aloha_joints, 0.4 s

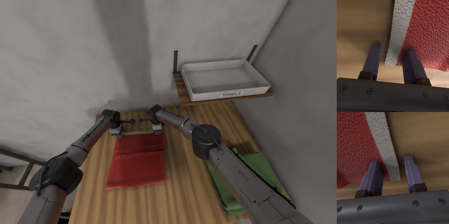R joints 69 -3 -97 33 85 -72 -50, 632 -18 14, -6 0 -100, 100 -5 -6, 39. L joints 62 18 -74 44 68 -79 106, 653 223 14, -6 1 -100, -99 14 6, 39. Torso joints 343. Base. Camera 233 -14 724, 59 -11 -80, -19 -98 0
[1.086, 0.323, -1.288, 0.765, 1.185, -1.383, 1.855, 0.42, 1.205, -0.054, -1.689, 0.574, 1.491, -1.262, -0.864, 0.41, 0.343, 0.000, 0.000, 0.000]

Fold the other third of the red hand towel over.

[1.083, 0.324, -1.289, 0.768, 1.186, -1.390, 1.857, 0.31, 1.202, -0.050, -1.688, 0.582, 1.493, -1.267, -0.862, 0.32, 0.342, 0.000, 0.000, 0.000]
